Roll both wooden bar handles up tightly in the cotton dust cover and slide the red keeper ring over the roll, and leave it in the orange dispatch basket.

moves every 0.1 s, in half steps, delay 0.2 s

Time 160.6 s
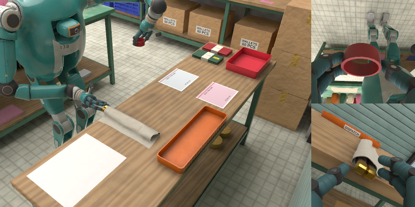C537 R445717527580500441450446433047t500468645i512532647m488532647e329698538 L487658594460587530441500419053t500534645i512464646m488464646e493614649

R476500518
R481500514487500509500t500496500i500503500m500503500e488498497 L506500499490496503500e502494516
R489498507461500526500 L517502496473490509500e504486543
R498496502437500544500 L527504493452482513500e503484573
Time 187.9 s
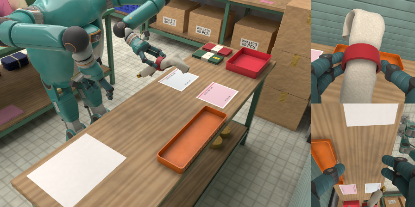C537 R462641451520594528419500559060t500461646i512538647m488538647e385597469 L512653525575541448447489416053t500534645i512464646m488464646e516605609

B505500500
B505500500
B505500500
B505501500
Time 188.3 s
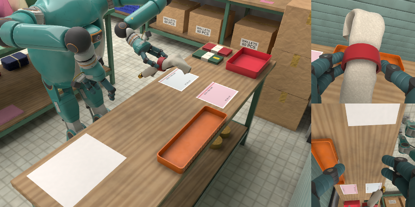C537 R464641450520594527419500559060t500461646i512538647m488538647e386597468 L514653524574541448447489416053t500534645i512464646m488464646e517605609

B505501500
B505501500
B505500500
B506500500
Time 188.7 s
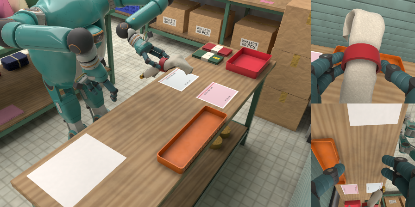C537 R466641449520594527420500559060t500461646i512538647m488538647e388597467 L516653523574541448447489416053t500534645i512464646m488464646e519605607

B506500500
B505501500
B505501500
B505500500
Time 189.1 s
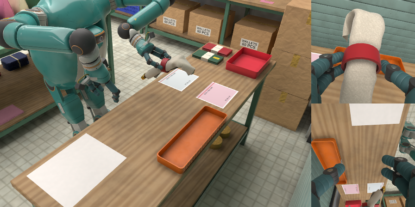C537 R467641447520594528420500559060t500461646i512538647m488538647e390597466 L518653522574541448447489416053t500534645i512464646m488464646e521605606

B506500500
B506500500
B505501500
B505501500
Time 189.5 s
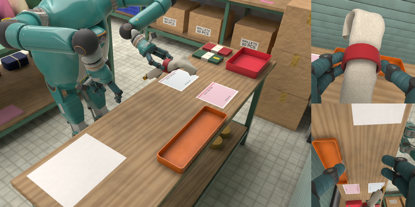C537 R470641446520594528419500559060t500461646i512538647m488538647e392597464 L520653520574541448447489416053t500534645i512464646m488464646e523605605

B505501500
B504500500
B504500500
B504500500
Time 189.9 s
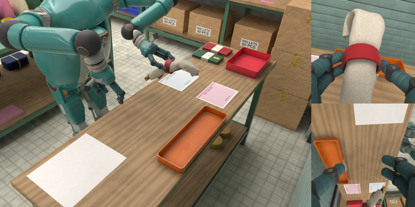C537 R472641445520594527419500559060t500461646i512538647m488538647e394597463 L522653519574541448447489416053t500534645i512464646m488464646e525605604

B504500500
B504500500
B504501500
B503501500
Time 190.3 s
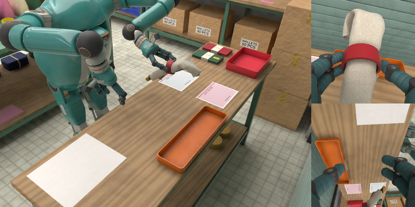C537 R473641444520594528419500559060t500461646i512538647m488538647e395597462 L523653518574541448447489416053t500534645i512464646m488464646e526605603

B502500501
B502500501
B502500500
B502500499
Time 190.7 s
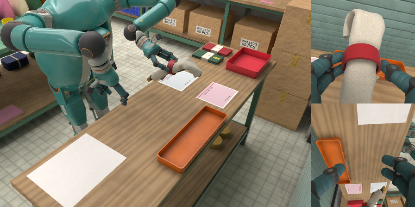C537 R474641444520594528419500559060t500461646i512538647m488538647e397597461 L525653518575542448447489416053t500534645i512464646m488464646e528605602

hold
B501500500
hold
B501500500
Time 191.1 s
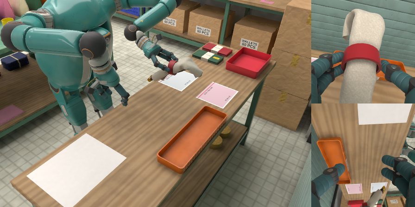C537 R475641443520594528419500559060t500461646i512538647m488538647e397597461 L525653517574542448447489416053t500534645i512464646m488464646e528605602

B509501500
B523502500
B536503501
B540504501
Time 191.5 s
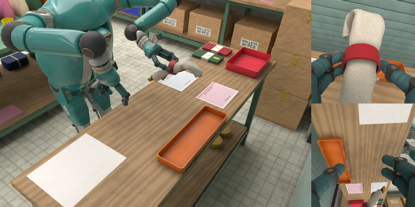C537 R477640442521594527420501559060t500461646i512538647m488538647e401597459 L527652516575541448447489416053t500534645i512464646m488464646e532605599

B533503500
B516501500
hold
hold
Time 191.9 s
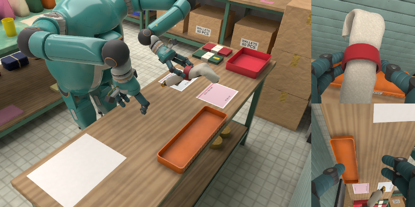C537 R492642433519594528419499559060t500461646i512538647m488538647e413597452 L542654507574542448447489416053t500534645i512464646m488464646e543605593

hold
hold
hold
hold
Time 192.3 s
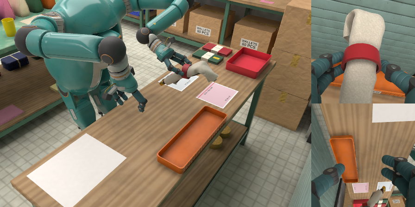C537 R490641434520594528419500559060t500461646i512538647m488538647e412597452 L540653509575542448447489416053t500534645i512464646m488464646e542605593

hold
hold
hold
hold
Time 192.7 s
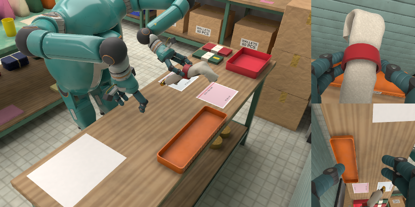C537 R489641434520594528419500559060t500461646i512538647m488538647e412597452 L539653509575541448447489416053t500534645i512464646m488464646e542605593

L500500500
R500514500e503518494 L500512500e504510496
R502532498502500502500e503540486 L500532500502500502500e511528491
R502550498e502560480 L500548500e519546486
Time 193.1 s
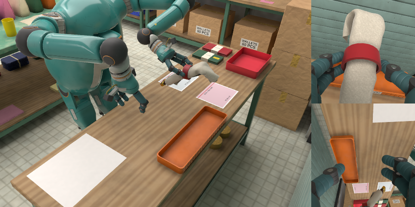C537 R490642434520594528419500559060t500461646i512538647m488538647e412598452 L540654509575541448447489416053t500534645i512464646m488464646e543606593

R502552498e496566478 L502550500502500502500e522552484
R500552500500500500500e494570479 L500550500e520556484
R498542500e496564483 L498542500e517554486
R498536500e495560485 L500536500e513550487
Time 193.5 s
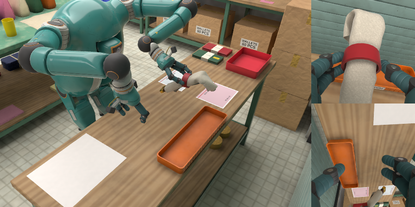C537 R490655434518594529419498559060t500461646i512538647m488538647e412612447 L540666509574544449447489416053t500534645i512464646m488464646e547618589

R500536500e497558488 L500536500e513548489
R500538500e497558490 L500536500498500498500e511550491
R500534502498500500500e499552492 L500532500e509544493
R498530502e499544494 L500528500e507538493
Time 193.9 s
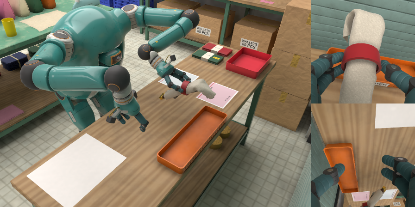C537 R490663434519594529419498559060t500461646i512538647m488538647e411625444 L540675509574543448447489416053t500534645i512464646m488464646e550629587

R498532500e499548494 L500532500e507540493
R500538500e501556492 L500538502e507546493
R500536500500500498500e501556494 L500536500e507544493
R500534500e501554494 L500534500500500498500e505542492
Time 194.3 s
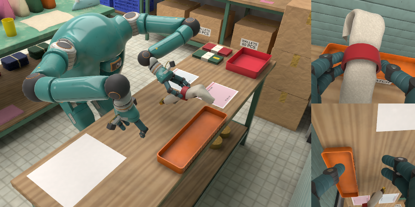C537 R490671434519594528419498559060t500461646i512538647m488538647e411636443 L540682509574543448447489416053t500534645i512464646m488464646e552638586

R500528500e503552494 L498528500e505536492
R500516502e504540496 L500516500e502524496
R500504502498500500500e502522498 L500504500498500500500e504508502
hold
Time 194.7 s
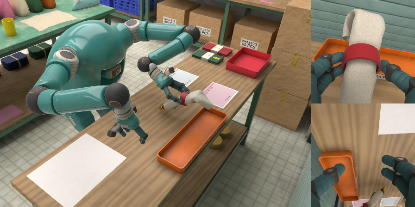C537 R490676434520594528419499559060t500461646i512538647m488538647e412647442 L540688508574542448447490416053t500534645i512464646m488464646e553645585

hold
hold
L500502500
hold
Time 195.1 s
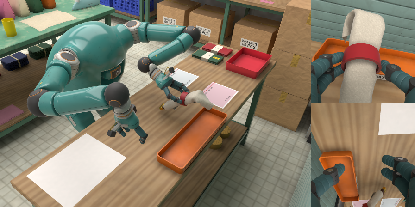C537 R490676434520594527420500559060t500461646i512538647m488538647e412647442 L540688509574541448447489416053t500534645i512464646m488464646e553645585

hold
hold
hold
hold
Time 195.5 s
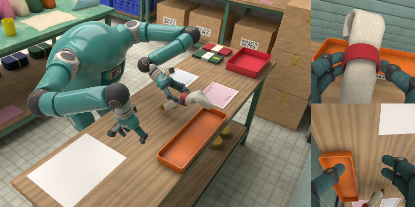C537 R490676434520594527420500559060t500461646i512538647m488538647e412647442 L540688509575541448447489416053t500534645i512464646m488464646e553645585

hold
hold
hold
hold
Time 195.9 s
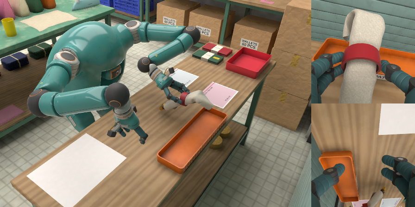C537 R490676434520594527420500559060t500461646i512538647m488538647e412647442 L540688509575541448447489416053t500534645i512464646m488464646e553645585

hold
L500498496504514496500i500527494m500530492e503478514
L501498488507526495500e505462529
L504496484509534493500e508462541
L506498480511536493500e511474547
L506498477511538495500e505462547
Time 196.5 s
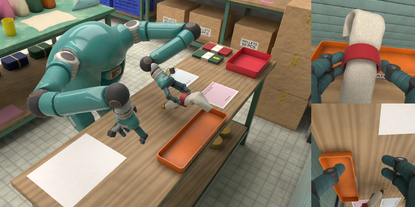C537 R490676434520594527420500559060t500461646i512538647m488538647e412647442 L540688506567541438434495425053t500534645i512464646m488464646e554640590

L507494473511542495500e496444544
L507494473513544495500e488434539
L507496473515544495500e487438535
L507496471517544496500e480438522
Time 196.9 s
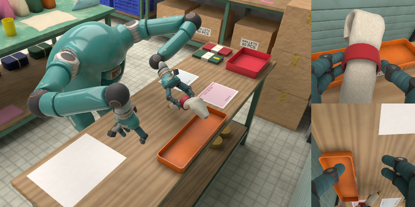C537 R490676434520594527420500559060t500461646i512538647m488538647e412648442 L541687500548545425415504448053t500534645i512464646m488464646e553629599

L505498468518546498500e471432509
L505496468518546500500e459422492
L505494468518546500500e448422473
L505496470520544500500e446432461
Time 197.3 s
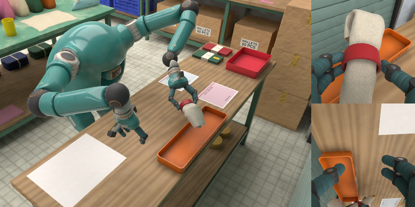C537 R490676434520594527420500559060t500461646i512538647m488538647e412647442 L543687493523554419403510480053t500534645i512464646m488464646e547615601

L505496470522544502500
L505494472522544502500
L505494474522542502500e473494449
L504496478522540502500e494518457
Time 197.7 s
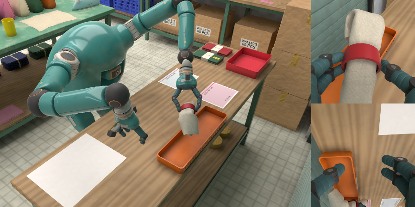C537 R490676434520594527420500559060t500461646i512538647m488538647e412647442 L544686487497566425402511514053t500534645i512464646m488464646e537604591

L506500482522538502500e504532458
L506496482520536504500e510542459
L504498482520534504500e512550457
L504498484520530504500e509554453
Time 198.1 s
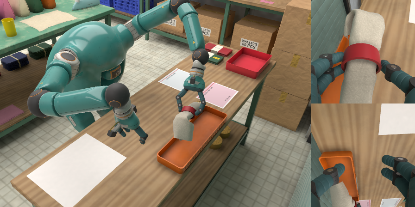C537 R490676434520594527420500559060t500461646i512538647m488538647e412648442 L544686483476577441410504543053t500534645i512464646m488464646e537610582

L503498488518526504500e504552454
L503498494510516503500
hold
hold
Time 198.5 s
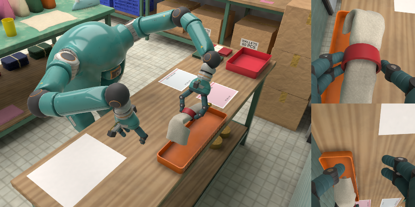C537 R490676434520594527420500559060t500461646i512538647m488538647e412647442 L545686480464582456419496558053t500534645i512464646m488464646e538620574

hold
hold
hold
hold
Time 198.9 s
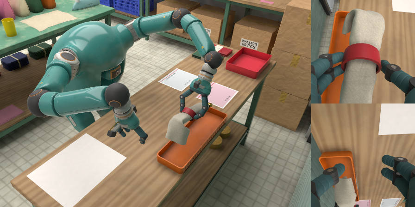C537 R490676434520594527420500559060t500461646i512538647m488538647e412648442 L545686481464582456419496559053t500534645i512464646m488464646e538620574

hold
hold
hold
hold
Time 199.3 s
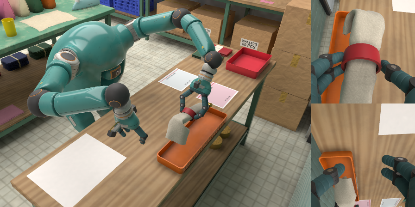C537 R490676434520594527420500559060t500461646i512538647m488538647e412648442 L545686481464582456419496558053t500534645i512464646m488464646e538620574

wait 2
L502516496
R504500500 L503534490e511530495
R523504508 L506550484502498500500e517550490
R546506521 L512556483e519562488
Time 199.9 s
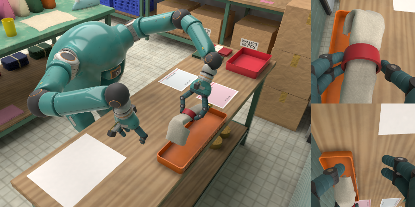C537 R490676434520594527420500559060t500461646i512538647m488538647e412648442 L545689480464582456419496559053t500534645i512464646m488464646e539623573

R571510531500500498500 L514556481498500500500e518566484
R589512539 L516552481496500502500e513564489
R596512542 L515544487491500505500
R596512544 L515540495489500507500
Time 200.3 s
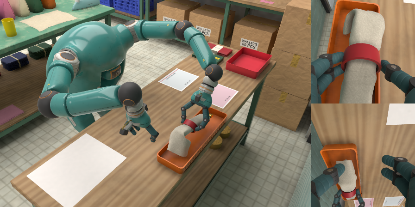C537 R504678440520594528420500559060t500461646i512538647m488538647e424649443 L548701476463581455419496558053t500534645i512464646m488464646e542636570

R594512541 L514528501485498511500
R591512539 L510522505483498512500
R579510536 L507520509481500514500
R566508528 L507518509479500514500e527550533
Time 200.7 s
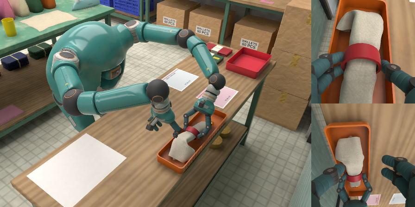C537 R524681449520594528420499559060t500461646i512538647m488538647e443650449 L550708475458574447419495558053t500534645i512464646m488464646e546646573

R548506521 L509514509481500514500e521550532
R535504515500500498500 L507512511485500513500e516542526
R519502508 L505508509489500507500e512534519
L504506504491500505500
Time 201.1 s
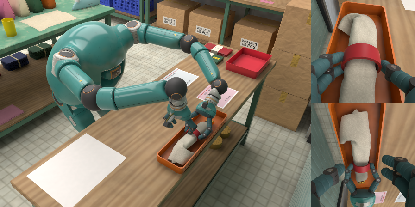C537 R536683455520594528419500559060t500461646i512538647m488538647e454650455 L552711477451561438419495559053t500534645i512464646m488464646e551656579

L502504502
hold
hold
Lt500473492i500521496m500523495
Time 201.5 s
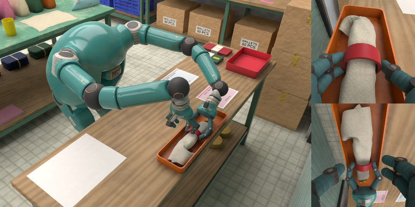C537 R536683455521594528420500559060t500461646i512538647m488538647e455650455 L552712478449557436420495559053t500534645i512464646m488464646e552659581

Lt500491498i500507499m500508499
Lt500501500i500499500m500499500
Lt500502500i500498500m500498500
Lt500503500i500497500m500497500
Lt500503500i500496500m500496500
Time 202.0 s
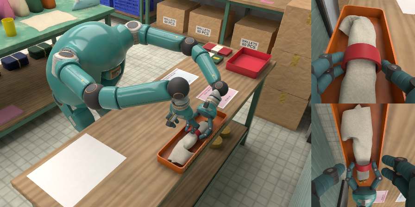C537 R536683455521594528420500559060t500461646i512538647m488538647e455650455 L552712478449557436419495559056t500536645i512462646m488462647e552659581

Lt500503500
Li500499500m500497500
R504502504 L502494500i500501500m500497500
R518512524 L505474507e505490513
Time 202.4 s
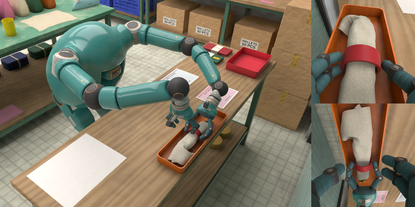C537 R536683455521594528420500559060t500461646i512538647m488538647e455650455 L552713478449558436420495559062t500539645i512458646m488460647e552659581

R535524550 L511450515502500498500t500496501i500504501m500504500e510480525
R553536573 L527438537512494497500t500495501i500505501m500505500e514456538
R562542586 L541442556525484494500t500495500i500505500
R560540582 L553462573535478489500t500495500i500505500m500505500
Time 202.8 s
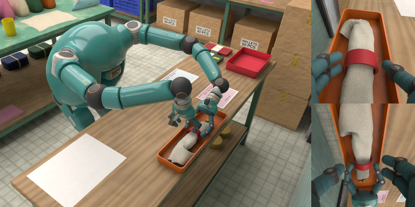C537 R542686462521594528419500559060t500461646i512538647m488538647e460652459 L553706480450559436419495559061t500538646i512461646m488459647e554654586

R551534571 L557484580543474488500t500494500i500505500m500505500
R539528554 L559496580547470489500t500495500i500505500m500505500
R528520539 L555498576550470487500t500495500i500505500m500505500
R514510519 L550500567550470487500t500494500i500505500m500505500e481442488
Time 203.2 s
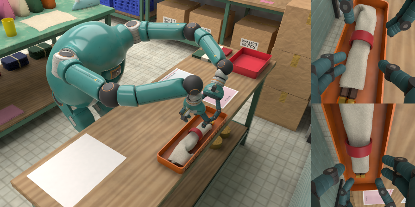C537 R553694477520594528419499559060t500461646i512538647m488538647e468654466 L564699494463575445411488544050t500532646i512466647m488464647e555642593

R505502507 L539500554548470487500i500505500m500505500
R500500498 L529500537545472488500t500494500i500505500m500505500
L522500526539478490500t500494500i500505500m500505500
L513500513523486492500t500494500i500505500m500505500
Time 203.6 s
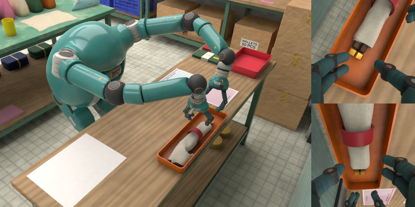C537 R556696483520594528420500559060t500461646i512538647m488538647e471655470 L575699509481593469402486517038t500526646i512471647m488470647e552630593

L504500504t500494500i500505500m500505500
Lt500494500i500505500m500505500
Lt500495500i500505500m500505500
Lt500495500i500505500m500505500
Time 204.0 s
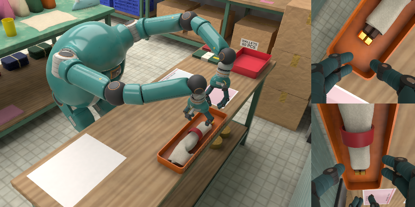C537 R556696483520594528420500559060t500461646i512538647m488538647e471655470 L578699513489598485401490503024t500518646i512478647m488476647e549627587

Lt500495500i500505500m500505500
Lt500495500i500505500m500505500
Lt500495500i500505500m500505500
Lt500495500i500505500m500505500
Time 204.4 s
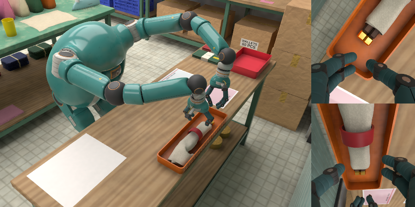C537 R556696483520594528420500559060t500461646i512538647m488538647e471655470 L578699513489598485401490504012t500512646i512483647m488482647e549627587

Lt500495500i500505500m500506500
Lt500497500i500505500m500506500
R502508498 Li500505500m500506500
R506526497 Li500505500m500506500
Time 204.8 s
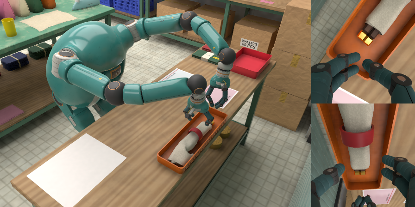C537 R556696483520594528420500559060t500461646i512538647m488538647e471655470 L578699513489598485401490504001t500506646i512489647m488488647e549627587

R510546497 L500508496i500503500m500503500
R510554499 L503528488t500496498i500503498m500503498
R508552499 L504546484m500502498
R504544498 L502556484t500496498i500502499m500502499
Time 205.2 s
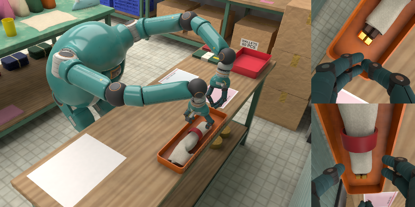C537 R558703482520594528420499559060t500461646i512538647m488538647e472659471 L578700513489598485401490504000t500505646i512493647m488493647e549629585

R502532500t500507500i500493500m500493500 L501554488t500498499
R500516500t500512500i500488500m500488500 L501546494m500501500
R500506500t500512500i500488500m500488500 L500536498
Rt500503499i500498499m500498499 L500522498500500500500
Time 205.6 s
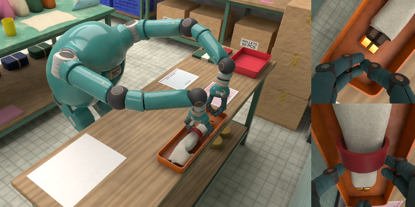C537 R559712482520594528420499559054t500464646i512535647m488535647e472663472 L579712510489598485401490504000t500504645i512494646m488494646e549636582

R500502500t500506499i500495499m500495499 L500514500
L500508500
R500502500t500506499i500494499 L500508500
hold
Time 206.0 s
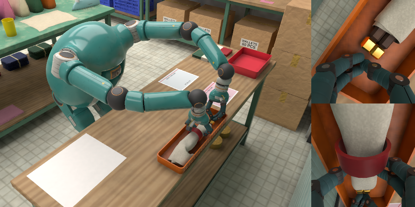C537 R559712482521594528420500559040t500472645i512529647m488528646e472663472 L579716510489598485401490504000t500504645i512494646m488494646e550638581

R500504498
hold
hold
R502506502
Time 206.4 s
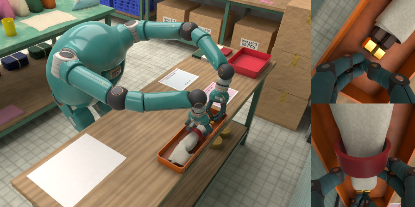C537 R559712482521594528420500559040t500472646i512529647m488527647e472663472 L579716510489598485401490504000t500504645i512494646m488495645e550638581

R504510504
R509510511
R514508519
R520504526
R521504528 L498504500t500496499
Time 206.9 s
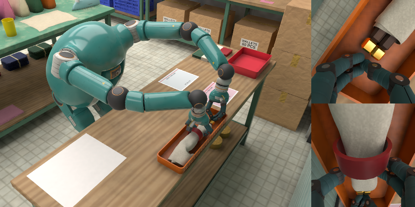C537 R560713483521594528420500560039t500472646i512528646m488527647e474663474 L579716510490598485401490504000t500504645i512494646m488495645e550638581

R523504534 Lt500495499m500501500
R525502535 Lt500496499
R525500535 Li500503499m500501500
R525500535
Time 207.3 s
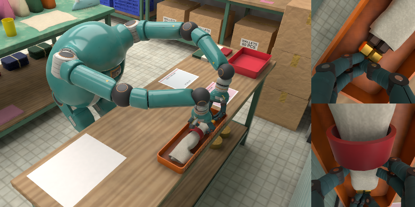C537 R563714488520594528420499560039t500472645i512528646m488528647e478662480 L579716510489598485401490504000t500502645i512493647m488495645e550638581

R521500532
R519498528
R514500521
Lm500501500
